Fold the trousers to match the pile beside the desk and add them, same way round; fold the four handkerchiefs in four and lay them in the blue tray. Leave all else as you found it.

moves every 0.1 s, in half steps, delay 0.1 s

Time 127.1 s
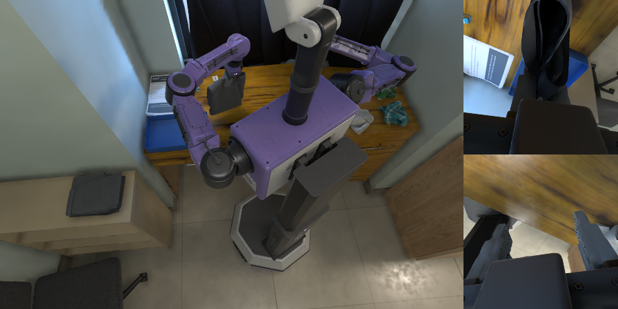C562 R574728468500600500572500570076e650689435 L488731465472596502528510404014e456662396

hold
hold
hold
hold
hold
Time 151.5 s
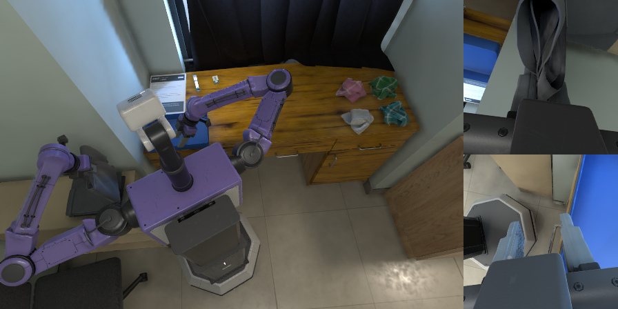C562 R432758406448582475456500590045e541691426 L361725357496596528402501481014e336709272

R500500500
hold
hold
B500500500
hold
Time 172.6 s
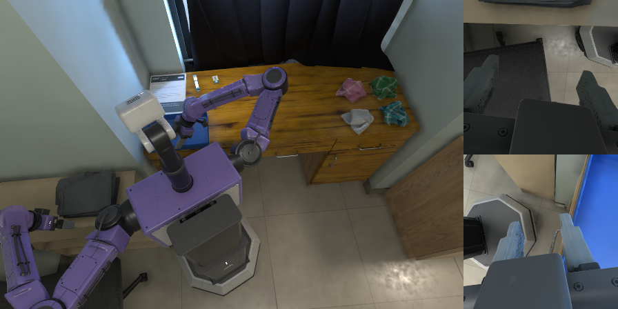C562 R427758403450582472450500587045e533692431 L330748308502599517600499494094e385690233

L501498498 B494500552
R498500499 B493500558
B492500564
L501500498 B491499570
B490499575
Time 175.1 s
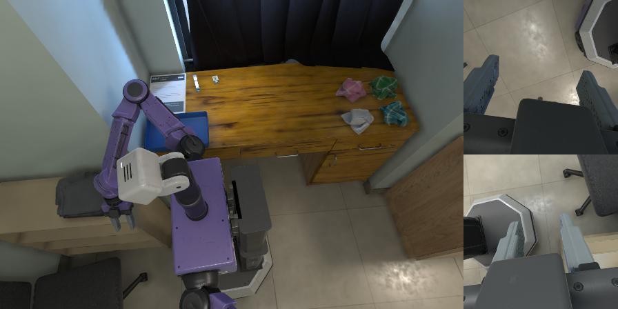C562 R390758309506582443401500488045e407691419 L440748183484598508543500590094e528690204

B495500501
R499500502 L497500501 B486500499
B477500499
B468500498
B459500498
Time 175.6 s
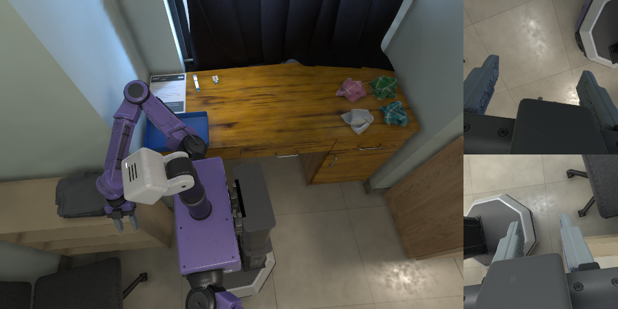C562 R396758309507582443401500487045e414692419 L447748184485598508543499590094e538690205

B451500498
B445500498
L504498501 B440500499
B435500499
B431500500
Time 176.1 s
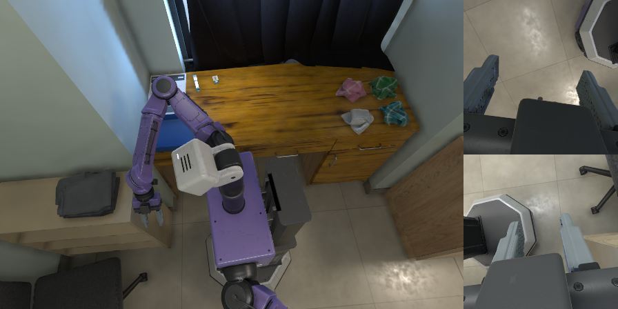C562 R424758314507582443401500487045e444692425 L475748189485598508543499590094e567690210

B429500500
B429500500
B429500500
B430500500
B433500500
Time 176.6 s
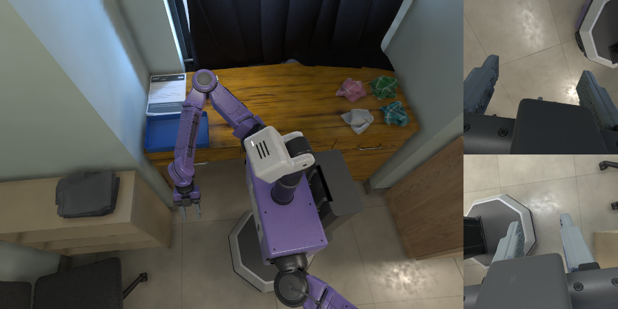C562 R461758320507582443401500487045e481692431 L512748195484598508543500590094e604690216

B437500500
B442500500
B449500500
B456500500
B464500500
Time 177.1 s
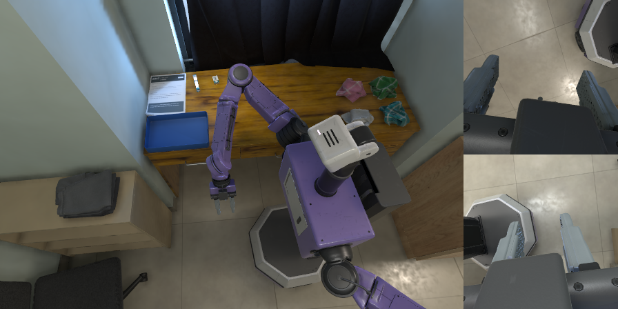C562 R490758325507582443401499487045e505692435 L540748200484598508543500590094e629690221

B472500500
B482500500
B491500500
B498500498
B501500494
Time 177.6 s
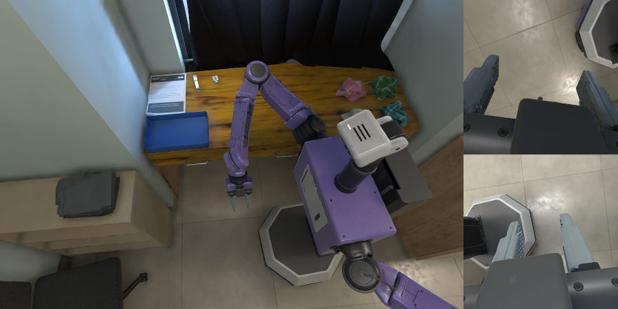C562 R503758327507582443401499488045e519692437 L553748202484598508544500590094e641690223

B502500487
B503500480
B503500473
L497500501 B503500467
B504500460
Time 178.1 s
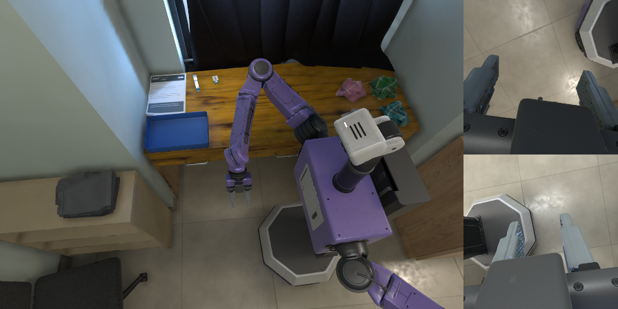C562 R501758334503582443400500494045e526692443 L543748205485598509550500587094e631690219

B505500454
R499500502 B506500449
B506500444
B506500438
L499500502 B507500433
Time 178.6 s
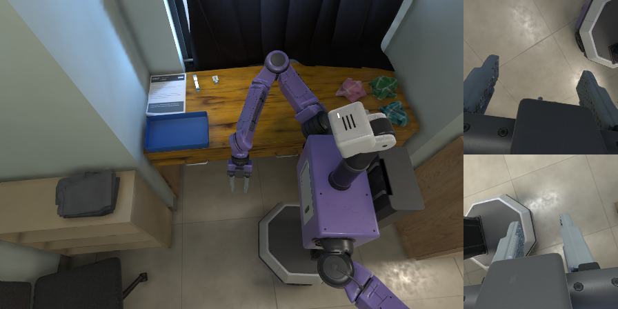C562 R501758348494582443401500511045e542692451 L521748214487598511563499578094e612690214

R502500501 B508500429
B508500425
L497500501 B508499422
B509499419
B509499417
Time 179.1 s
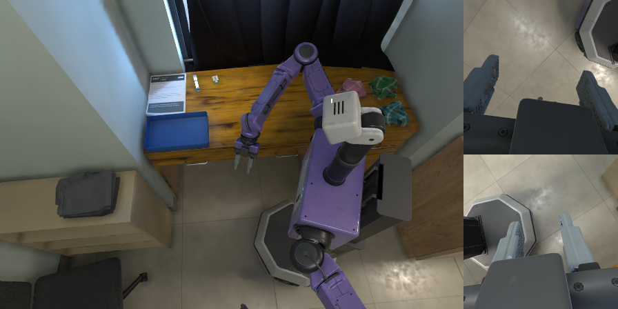C562 R506758374477582447408500539045e579692462 L486748241491598515583499556094e569690214

R499500502 B509499415
B509499414
B509499413
R502500501 B509499413
B509499413
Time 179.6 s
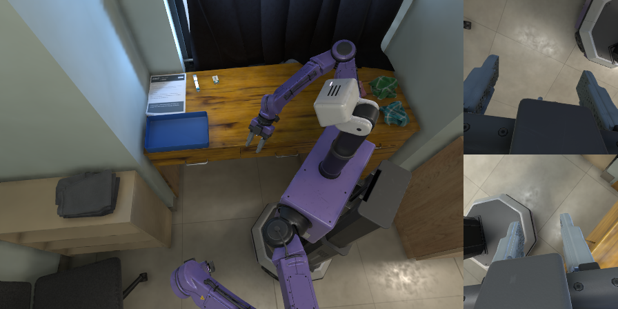C562 R518758397464582456423500563045e609692461 L461748275495598517595499531094e537690224

B509499414
B509499415
B509499417
B509499419
B508499422
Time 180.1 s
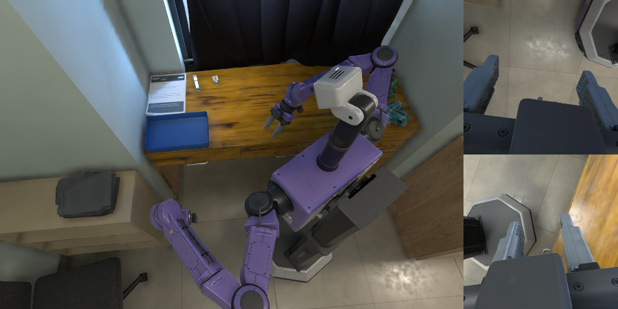C562 R538758418452582469446500584045e645692450 L446748319501598517600499499094e502690247

B508499426
B507499430
B507499433
B506499437
L501498498 B506499443
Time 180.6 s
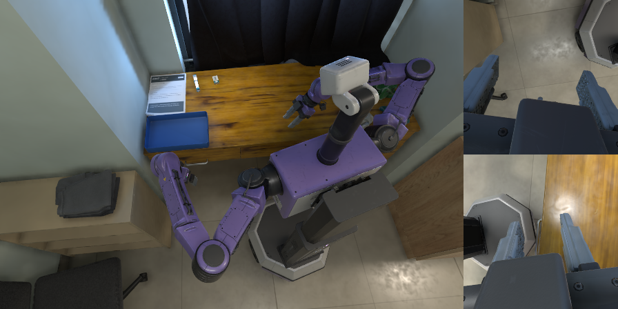C562 R560758429445582483471500596045e671692432 L444748359505598517596499473094e479690275

B506499449
R498500499 B505499454
B504499460
B503499466
L499500497 B503499472
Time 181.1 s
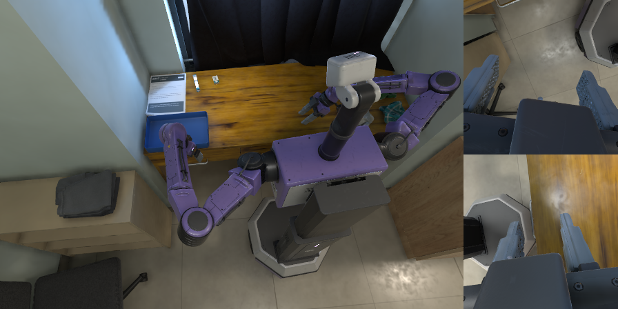C562 R576758434443582494489500599045e685692416 L450748385508598515589499455094e469690296

B502500479
B501500486
R498500499 L499500497 B500500492
hold
hold
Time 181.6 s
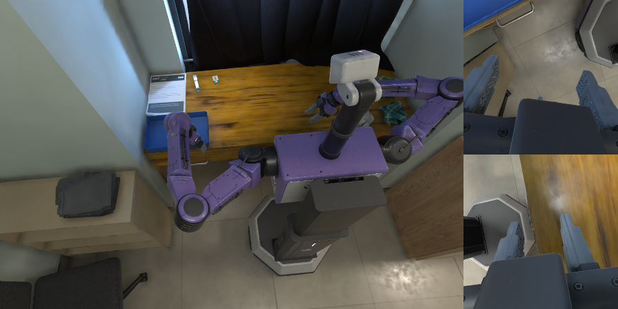C562 R582758434443582498496500600045e690692409 L453748395509598515586500449094e466690305

hold
hold
R530502523501500492489 L518500527500508500460
R559504545499500483500 L535500554500516500460
R582504565500500475500 L548500577500522500471
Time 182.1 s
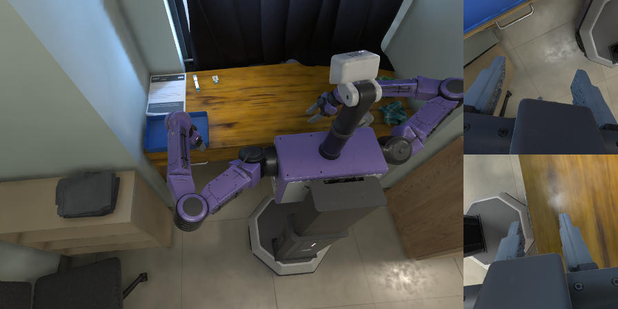C562 R586759437446584498496499600034e691692408 L455748398510598515584500446054e463690308

R588506571501500473500 L552502585500522500500
R590506572501500473500 L554502585500522500500
R591504570501500473500e501498496 L553502583502522501500
R591504568501500473500 L553500581502524501500
R591504570501500471500 L553500583502524501500e445550602
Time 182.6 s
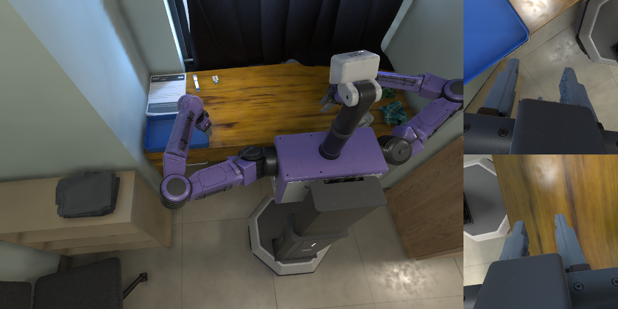C562 R603760451461592498496500600034e692691406 L465748414511599513575500434050e452692322

R591504570501500471500 L553500583500524500500e447570609
R591506568501500471500 L555502583503524499500e457580616
R601510552502498475500 L567504585504526495500e469576620
R613516535501498477500 L581504586505532491500
R621520521500498481500 L593504588508534490500
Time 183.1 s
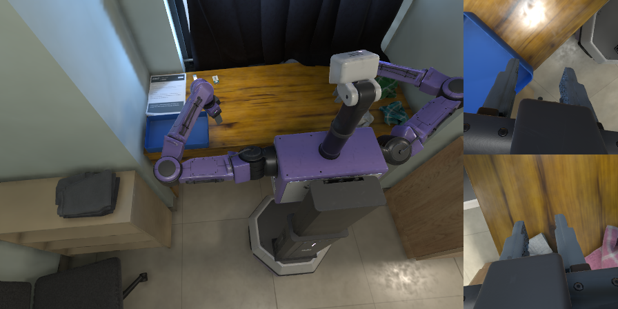C562 R622761464480598499495500600034e691690407 L477749432515598511561499421050e441706345

R625522518500498481500 L598506587508536488500
R623522516502496482500e530528466 L598508587508536488500
R621522515502496482500 L596508587507536485500
R621522515502498482500 L598506587507536485500
R618522514500498481500 L593506581509534486500
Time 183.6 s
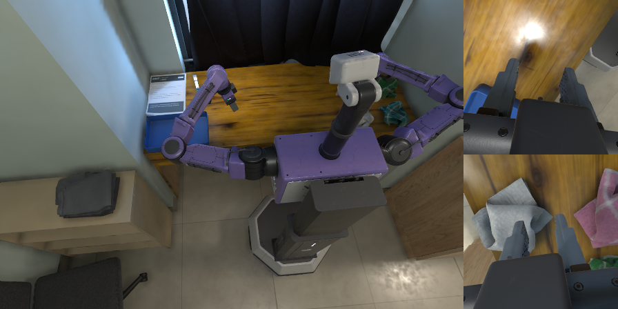C562 R651766469494600500493500600034e698695399 L499750453528595509536498407050e444718377

R583516511 L565504557507524492500
R544508506 L534502530504514495500
hold
hold
R499498497501500498500
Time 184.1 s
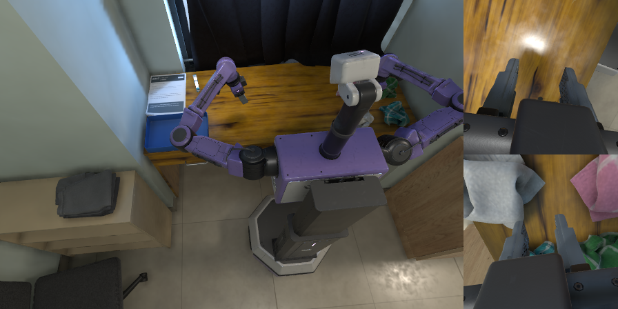C562 R662768470499600500492500600034e699697397 L508750461533594508525500403050e448721387

R500500500
hold
R494516500500508500500
R481542500500520500500
R470568501500532500500
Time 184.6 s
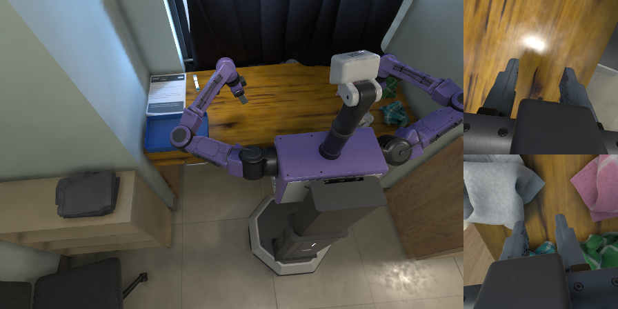C562 R661769470500600500494500600034e699697397 L508750461533594508525500403050e448721386

R465584503500540500500e482508536
R472572503502534501500
R483544501502522501500
L501500498
hold
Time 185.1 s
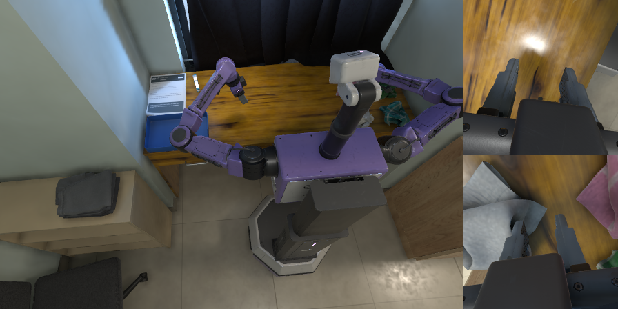C562 R656783471500600500517500599034e696698403 L508751461533594508525500403050e448721386

R498500499
hold
R500502500
R501514498498500499500
R499526496496500501500
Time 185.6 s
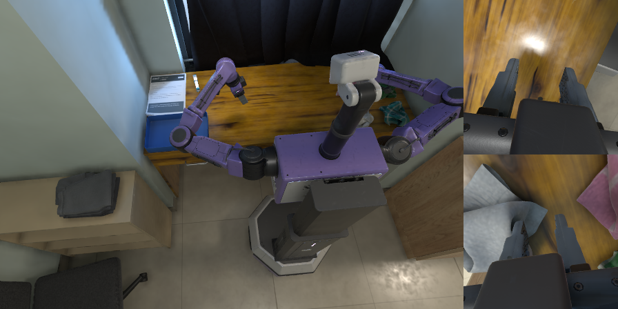C562 R655784470500600500517500598034e696698404 L508751460533594508525500403050e448721386

R499538496
R497540495496500501500
R497542495496500501500
R497538495496500501500
R499528496
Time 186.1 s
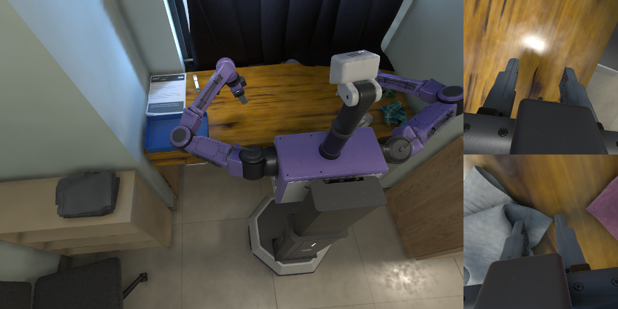C562 R655791470500600497517503598034e694699406 L508751460533594508525500403050e448721386

hold
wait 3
R500500500
R500504500
R500506500
R500506500
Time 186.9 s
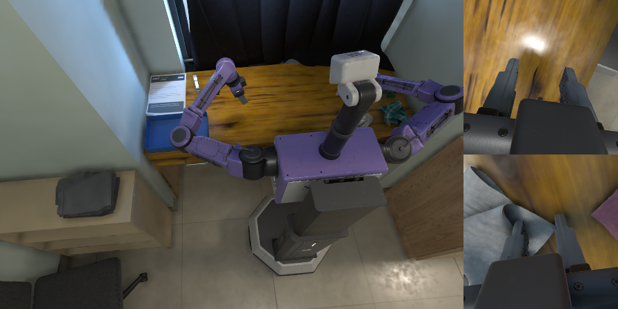C562 R655794469500600496517504598034e694700408 L508751460533594508525500403050e448721386

R500506500
R500506500
R500508500
R500508500
hold
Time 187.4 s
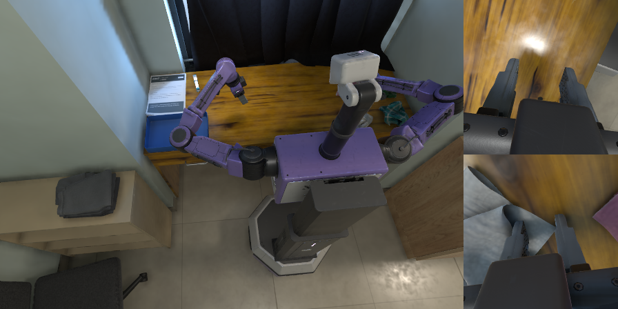C562 R655795469500600496517504598034e693700408 L508750460533594508525500403050e448721386

R500506500
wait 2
R502506494499500502492
R501504490499500502490
R500504487497500501490
R500504487496500501490
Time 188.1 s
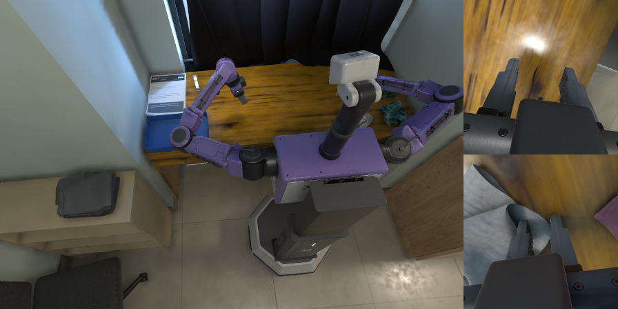C562 R655795469499600495517505598024e694700408 L507751460533594508525500403050e448721386

R498504487493500502491
R497504489493500502493
R499504491495500503495
R500504494
R500504494
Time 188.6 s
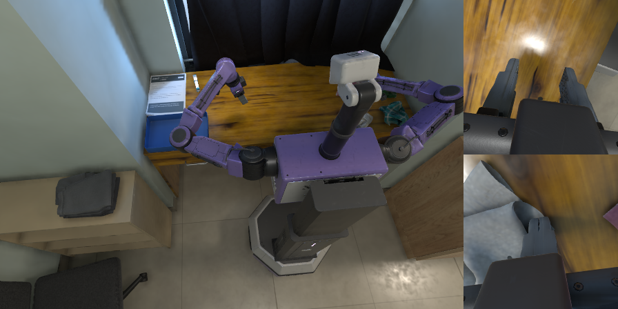C562 R655795466498600492517508598000e694700408 L507751460533594508525500403050e448721386

hold
hold
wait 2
R492504504500498500500
R485504512503496499500
R480504516504496499500
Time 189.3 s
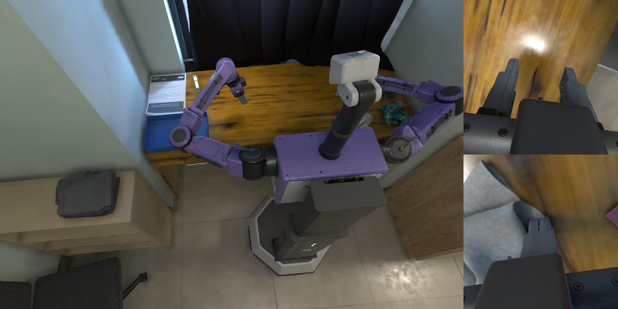C562 R655795466498600492517508598000e694700407 L508751460533594508525500403050e448721386

R479504520504496499500
R479504520506494500500
R477504520506494500500
R477504518506494500500
R477504518504496499500
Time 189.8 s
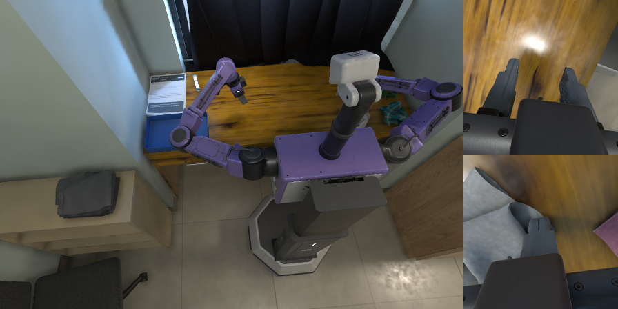C562 R650795470499600495513505599000e691699411 L508751460533594508525500403050e448721386

R479504520504496499500
R479502518506496500500
R485492514504496499500
R491480508503498499540
R497464503502498501540
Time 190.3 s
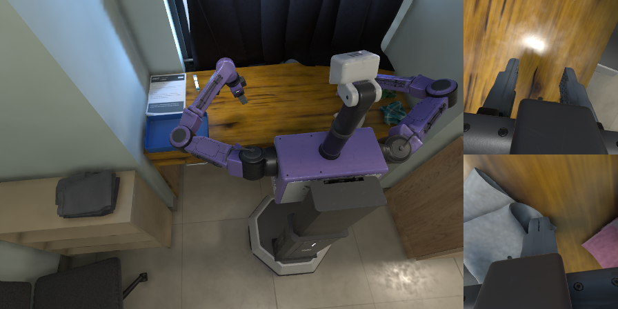C562 R646794474500600499510501600000e688698414 L508751460533594508525500403050e448721386

R502452501502500501540e512488483
R504446499500500500512e515488480
R504446499500500500500
R504462501
hold
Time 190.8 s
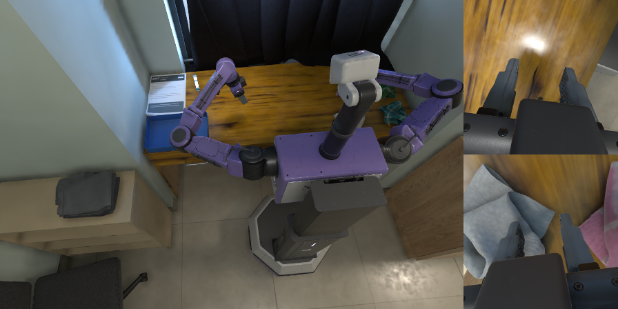C562 R646785474500600500510500600045e690696411 L508750460533594508525500403050e448720386

hold
R500500500
hold
hold
R500500500500516500510
R499502502500530500500
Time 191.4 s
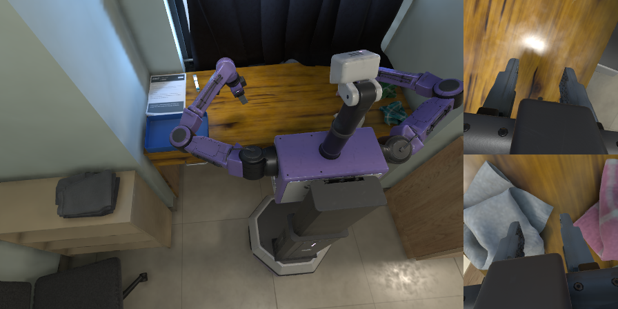C562 R646783474500600500509500600045e690695410 L508751460533594508525500403050e448720386

R499502502500542500500
R499502502500546500500
R501502503500546500500
R501502503500546500500
R501502503500546500500e495494503
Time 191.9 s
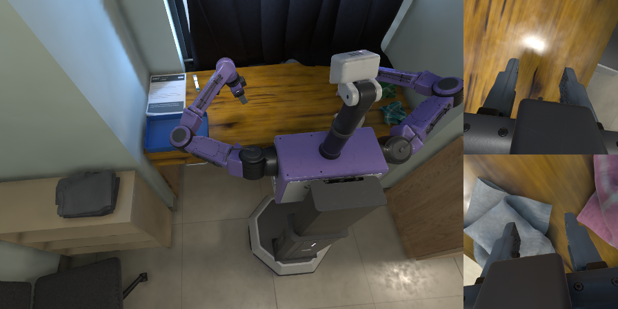C562 R646783474500600500539500592055e689693411 L508751460533594508525500403050e448720386

R499502504500546500500
R499502502500546500500
R499504502500544500500
R501502503500544500500
R501502503500546500500e494494504
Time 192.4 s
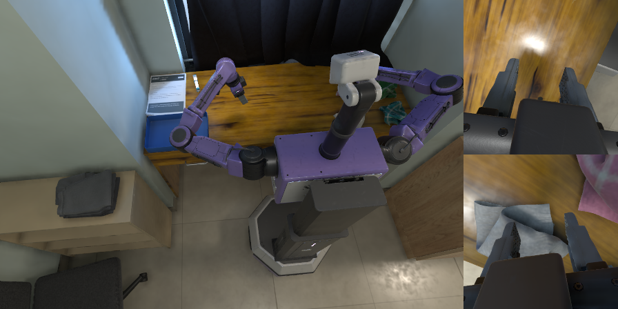C562 R646784475500600499565501576055e687691412 L508751460533594508525500403050e448721386

R501502504500546500500
R499502502500546500500
R499502502500546500500
R499502502500546500500
R499504502500546500500e492494504
